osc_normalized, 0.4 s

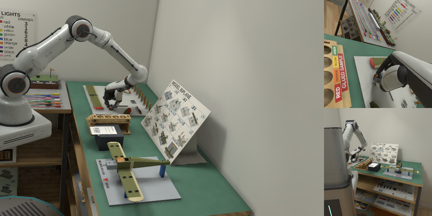R 638 -14 31, 12 10 -99, -21 97 7, 0, tips 22 59 175, 22 97 177, 9 64 89, -14 61 80, -31 59 73. Base. Camera -599 -1291 793, 74 56 -38, 64 -75 16

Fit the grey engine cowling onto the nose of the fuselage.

[-0.001, 0.001, 0.092, 0.000, 0.000, 0.000, 1.00, -0.006, -0.028, 0.009, -0.013, 0.039, 0.007, 0.000, -0.001, 0.019, 0.001, -0.007, 0.013, 0.003, -0.006, 0.012, 0.000, 0.000, 0.000]
